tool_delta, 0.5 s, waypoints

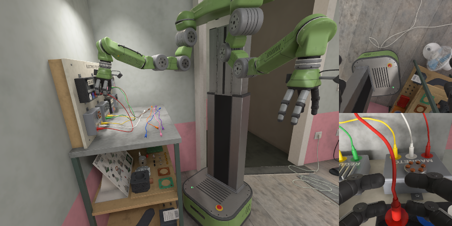R -371 119 825, -24 97 -3, 13 0 -99, 21, tips 18 -19 131, 18 18 131, -18 18 131, -18 -18 131. L 422 180 490, 0 100 1, -86 0 -51, 126, tips 18 74 147, 18 -74 147, -18 -74 147, -18 74 147. Base. Camera 1199, -2 28 96, 100 7 0

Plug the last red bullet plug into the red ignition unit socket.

R500500500501500501486t500507500i500492500m500492500r500508500 L500500500500500500500 B500500500
